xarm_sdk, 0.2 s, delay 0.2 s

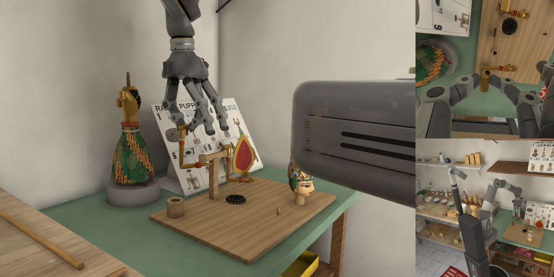R 648 -1 235, 0 -4 -100, -93 -36 1, 11, tips 0 -18 176, 30 94 176, 0 16 178, -30 95 176. Base. Camera -54 386 347, 83 -53 -19, -54 -84 0
arm.set_servo_cartesian([647.6, -1.2, 234.7, 179.2, -2.2, -69.0])
arm.set_gripper_position(59)
arm.move_thumb(0.0, -18.3, 175.5)
arm.move_index(30.3, 94.3, 175.9)
arm.move_middle(0.0, 15.7, 177.8)
arm.move_ring(-30.3, 95.1, 175.8)
base.move(0.0, 0.0, 0.0)

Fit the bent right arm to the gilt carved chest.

arm.set_servo_cartesian([690.4, 49.1, 299.5, 177.5, -1.2, -55.7])
arm.set_gripper_position(0)
arm.move_thumb(0.0, -9.1, 172.0)
arm.move_index(30.3, 94.3, 175.8)
arm.move_middle(0.0, 2.3, 172.0)
arm.move_ring(-30.3, 94.8, 175.9)
